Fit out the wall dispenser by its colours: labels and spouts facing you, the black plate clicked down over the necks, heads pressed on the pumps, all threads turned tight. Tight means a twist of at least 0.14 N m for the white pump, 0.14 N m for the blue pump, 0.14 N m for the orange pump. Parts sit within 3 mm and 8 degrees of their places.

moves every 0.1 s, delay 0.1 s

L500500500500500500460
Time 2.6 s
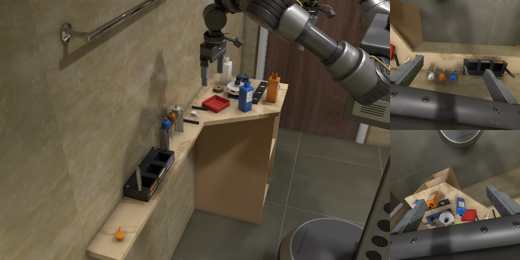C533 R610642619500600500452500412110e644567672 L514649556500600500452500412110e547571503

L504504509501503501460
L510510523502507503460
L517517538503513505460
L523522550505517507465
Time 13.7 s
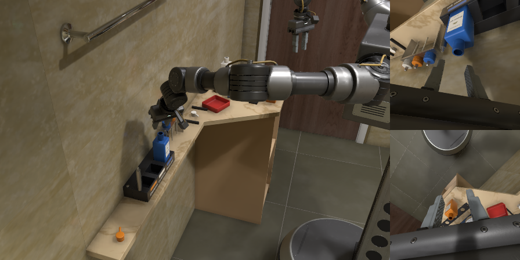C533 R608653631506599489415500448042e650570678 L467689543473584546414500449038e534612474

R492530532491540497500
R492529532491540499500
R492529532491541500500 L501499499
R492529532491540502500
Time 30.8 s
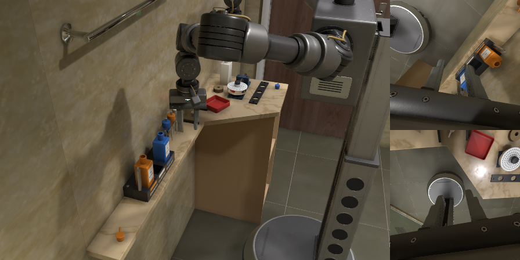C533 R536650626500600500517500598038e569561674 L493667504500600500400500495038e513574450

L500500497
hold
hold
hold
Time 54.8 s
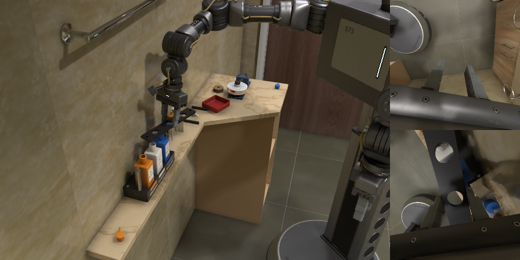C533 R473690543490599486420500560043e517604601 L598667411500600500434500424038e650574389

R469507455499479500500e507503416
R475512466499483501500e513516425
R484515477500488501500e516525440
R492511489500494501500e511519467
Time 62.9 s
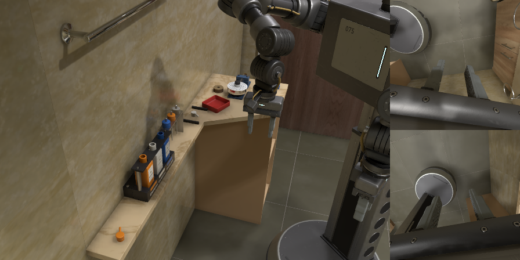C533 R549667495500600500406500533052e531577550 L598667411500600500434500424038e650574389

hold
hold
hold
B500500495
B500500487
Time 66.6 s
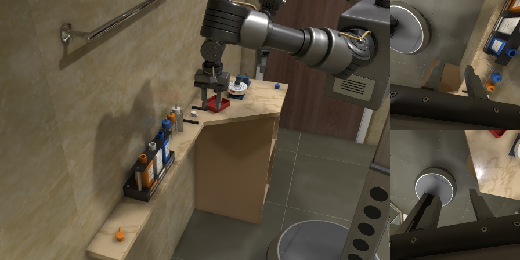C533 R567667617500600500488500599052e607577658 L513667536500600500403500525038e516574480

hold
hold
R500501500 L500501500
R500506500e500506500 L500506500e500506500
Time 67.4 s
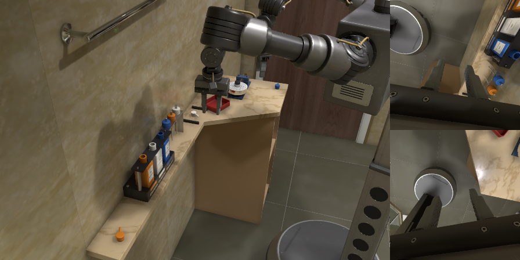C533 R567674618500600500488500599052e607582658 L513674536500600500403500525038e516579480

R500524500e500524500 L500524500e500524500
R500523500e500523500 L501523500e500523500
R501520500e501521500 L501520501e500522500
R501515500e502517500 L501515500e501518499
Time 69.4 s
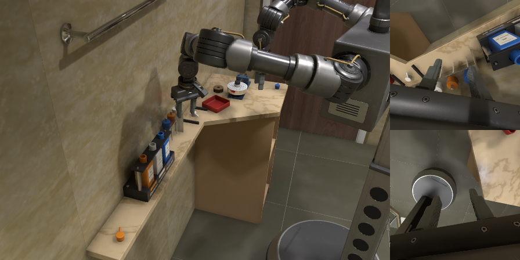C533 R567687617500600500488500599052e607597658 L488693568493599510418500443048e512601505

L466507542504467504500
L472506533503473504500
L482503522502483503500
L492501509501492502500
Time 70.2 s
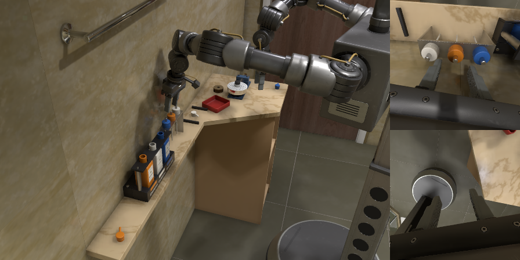C533 R567687617500600500488500599052e607597658 L474696584483598509452500412048e514609527

L500529500500501500500e499515505
L500533500
L500525500
L500515500
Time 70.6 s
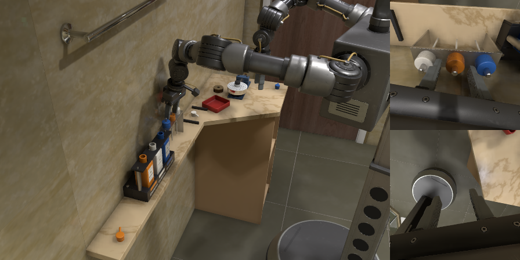C533 R567687618500600500488500599052e607597658 L474706585484598509452500413048e513614528

hold
hold
hold
hold
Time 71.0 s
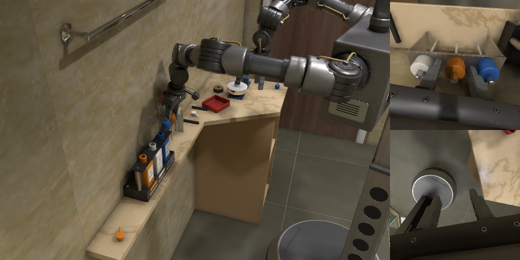C533 R567687618500600500488500599052e607597658 L474708585483598509452500413048e513617528

L500500500500500500476
hold
hold
hold
hold
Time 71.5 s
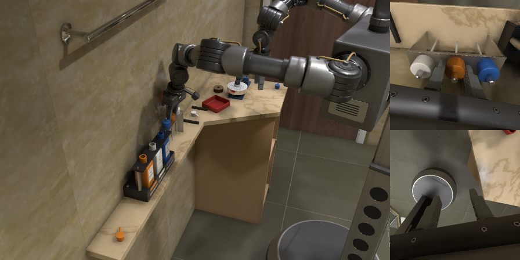C533 R567687618500600500488500599052e607597658 L474708585483598509452500413033e513617528

hold
L500491500
L500476500
L500458500
L501444500
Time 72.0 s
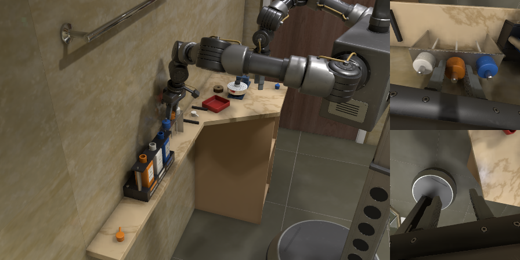C533 R567687618500600500488500599052e607597658 L473704585483598509452500413032e513614528

L501437499500499500500e507459497
L500435496499497500500
L500440486499494500500
L500449470500491500500
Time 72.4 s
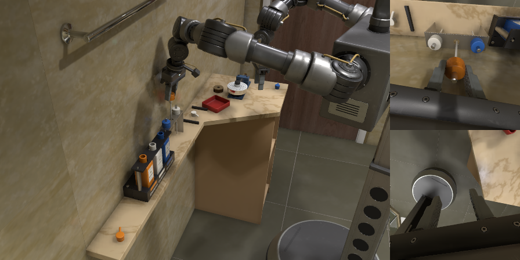C533 R567687618500600500488500599052e607597658 L474680584483598509453500412032e516599526

L499464453500490499500
L498479440500489499500e499480447
L497491435500489499500e500485444
L495496434500489500500e501492443
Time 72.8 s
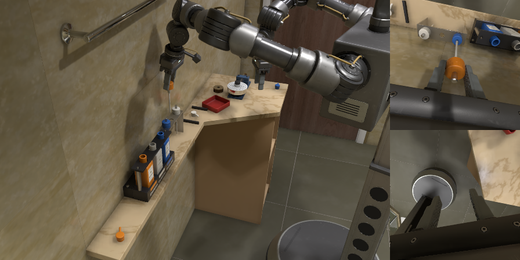C533 R567687618500600500488500599052e607597658 L473664568482598507465500406032e516589511

L492498436500490500500e501500447
L487499437499489500500e502504453
L481499438499489500500e503506460
L476499439499489500500e504506466
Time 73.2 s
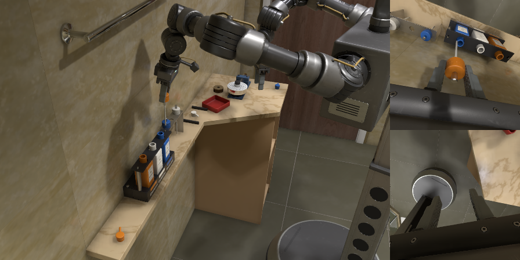C533 R567687618500600500488500599052e607597658 L470663541481598504480500402032e517588488

L472499441500490500500e504506473
L471501443500490500500e503506479
L474506450500490500500
L480512464499492501500
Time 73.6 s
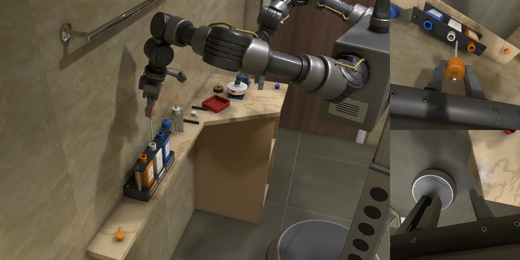C533 R567687617500600500488500599052e607597658 L460663517481598502494501400032e518591476

L488514478499495501500
hold
L499502498
hold
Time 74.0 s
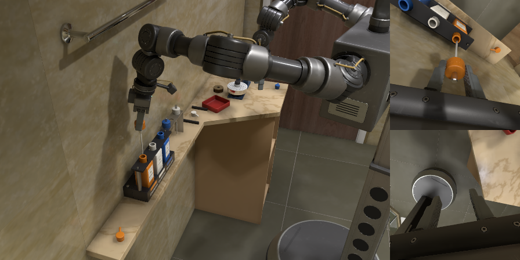C533 R567687617500600500488500599052e607597658 L454668506481598500502500400032e518594473

hold
hold
hold
L501507502
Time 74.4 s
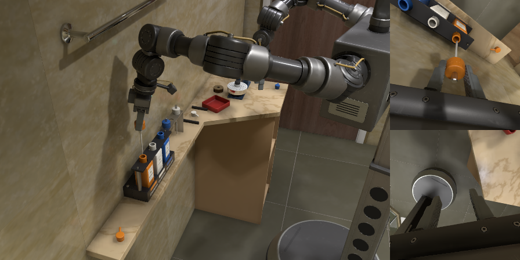C533 R567687617500600500488500599052e607597658 L454667506481598500502500400032e518594473

L501514502
L501521501
L500524501
L500529500
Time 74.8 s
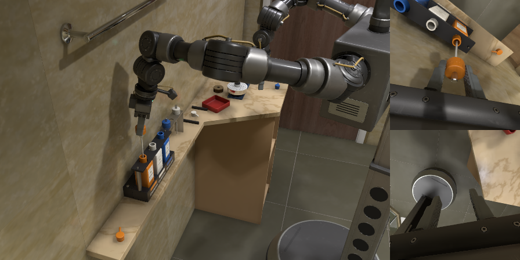C533 R567687618500600500488500599052e607597658 L454674507481598499502500400032e517597473

L500532500
L501534500
L501534500
L500531500
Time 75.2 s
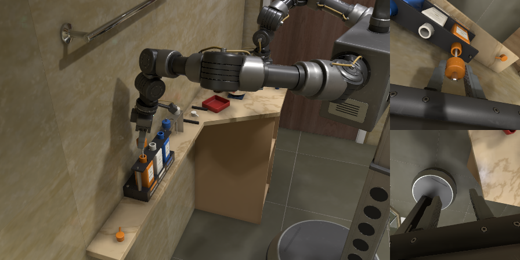C533 R567687617500600500488500599052e607597658 L454687507481598499502500400032e515603472

L500526500e497520498
L500515500e498513499
hold
hold
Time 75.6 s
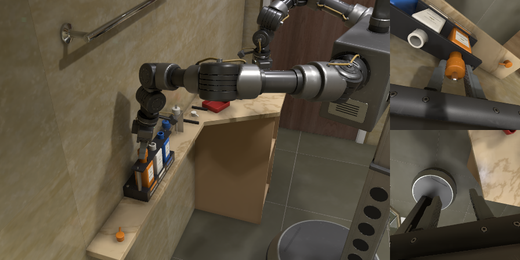C533 R567687617500600500488500599052e607597658 L454696507481598500502500400032e514610472

L501499501
hold
L500500500
hold
L500501500
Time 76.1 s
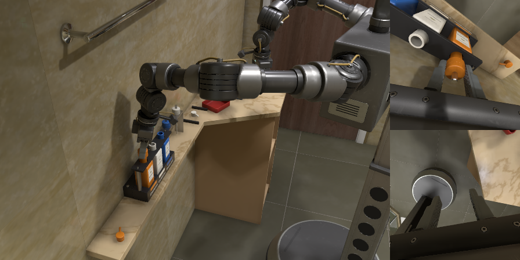C533 R567687618500600500488500599052e607597658 L454696507481598500502500400032e514610472

L500502500
L500503500
L500504500
L500504500
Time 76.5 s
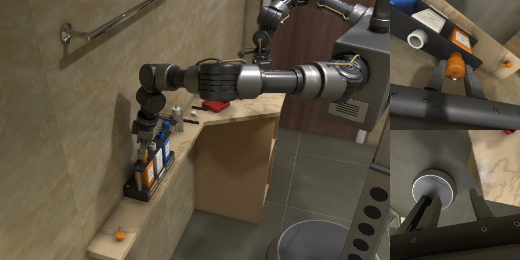C533 R567687618500600500488500599052e607597658 L454697507481598500502500400032e514611472

L500504500
L500504501
L500503501
hold
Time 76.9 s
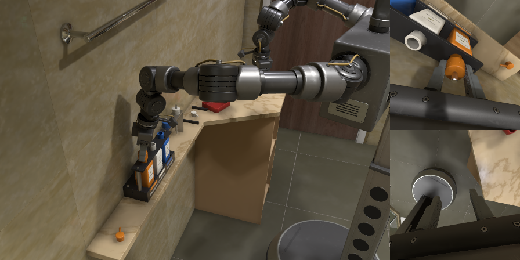C533 R567687617500600500488500599052e607597658 L454699507481598500502500400032e514612472

hold
L500500500500512500500
L500500500500524500500e502504491
L500500500500534500500
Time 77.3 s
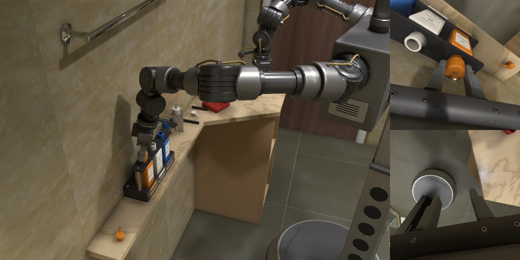C533 R567687618500600500488500599052e607597658 L454699507481598500497500400032e514612472

L500500500500539500500
L500500501500542500500
L500500501500543500500e501502497
L500501501500543501500
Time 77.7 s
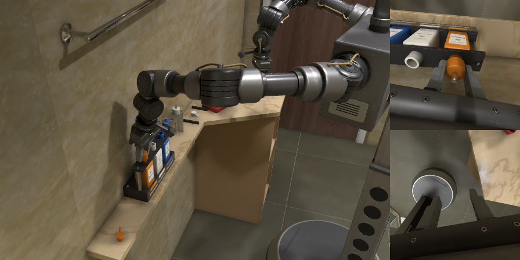C533 R567687617500600500488500599052e607597658 L454699507484598510447501415032e515613469

L501501500500543501500e498504505
L500501500500543501500
L500500500499543501500e495503515
L500501500499544501500
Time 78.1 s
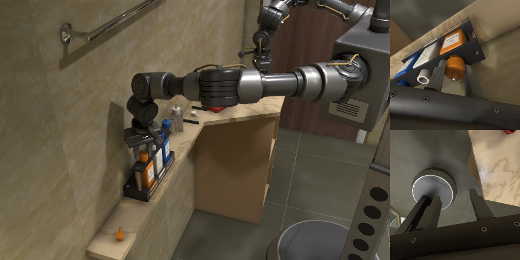C533 R567687617500600500488500599052e607597658 L454699507493598518409501459032e514614470

L500501500499542501500e493505525
L500500500499538501500
L500500500499531501500
L500500500499519501500
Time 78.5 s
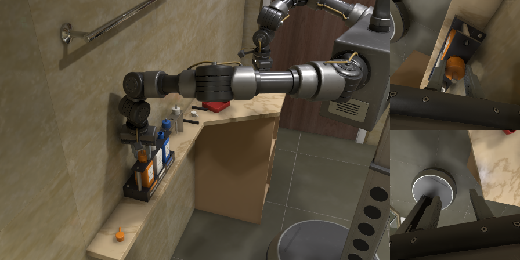C533 R567687618500600500488500599052e607596658 L454699507504598519401500516032e511615480

hold
hold
L499500499
hold
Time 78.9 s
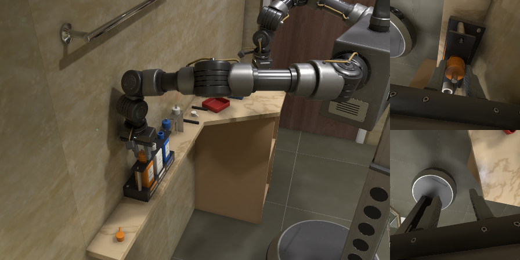C533 R567687618500600500488500599052e607597658 L455699507506598518405500532032e511615484

L499500500500500500500
hold
hold
hold
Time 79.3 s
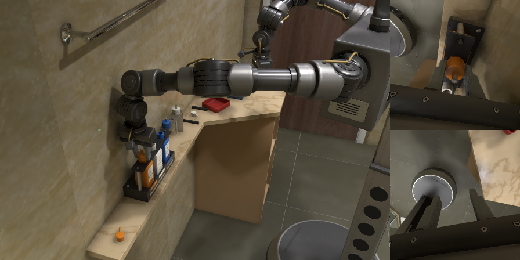C533 R567687617500600500488500599052e607596658 L454699507507598518405500532032e511615484

L500500500500500500510
hold
hold
hold
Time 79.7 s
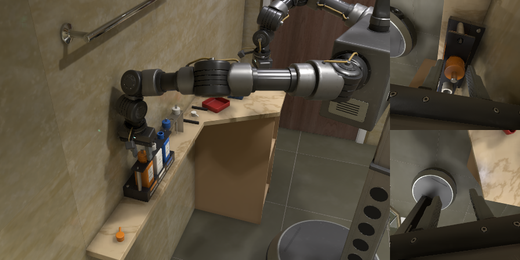C533 R567687617500600500488500599052e607597658 L454699507507598518405501532042e510615484

L500500500499490501500
L500500500498473501500
L500500499497458500500
L500500499496449500500
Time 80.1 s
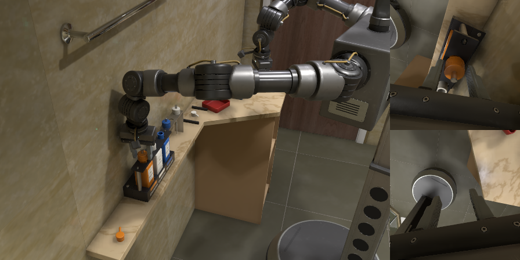C533 R567687618500600500488500599052e607597658 L454699507502599517400500509042e511615481

L500500499495446499500
L500499500496445498500e501501497
L500500501496445497500
L500500501497445497500e497499514
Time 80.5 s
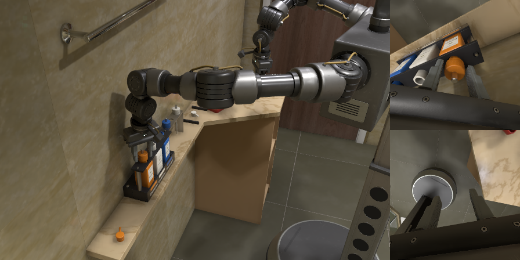C533 R567687617500600500488500599052e607597658 L454699507494599509421500438042e512617475

L500500500497445496500e496497518
L501500499498445496500e497494518
L501500499499446495500
L500499500500450496500
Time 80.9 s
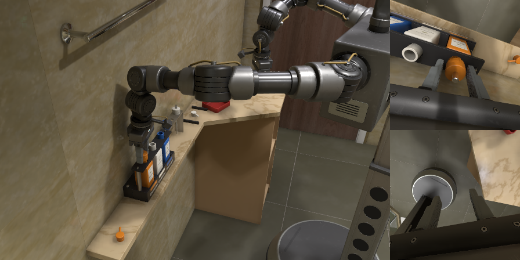C533 R567687617500600500488500599052e607597658 L454700507496600500486500401042e511616482

L501501500501462497500e498504511
L501501500500481498500
hold
L500500500500500500500
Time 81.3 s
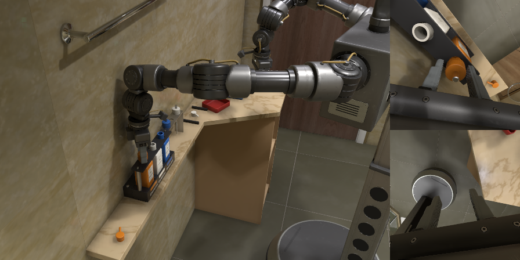C533 R567687617500600500488500599052e607597658 L454700507500600500530500404042e510617487

L500499500
hold
L500499500500500500484
L500500500500502500500
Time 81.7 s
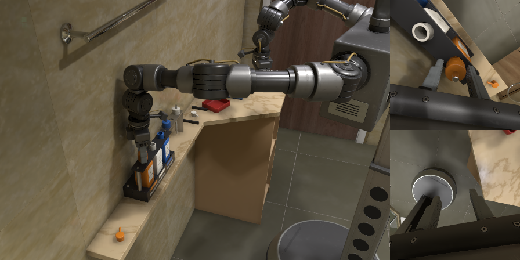C533 R567687617500600500488500599052e607597658 L454700507500600500529500404042e510617487

L500500499500507500500
L500500499500525500500
L500500499500544500500
L500500500500555500500
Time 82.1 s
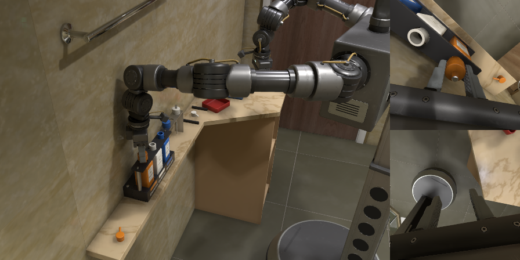C533 R567687618500600500488500599052e607597658 L454700507500600500507500400033e510617487

L500500500499558500500
L500500500499558501490e501489501
L500500499499558501500
L500500499499557500500
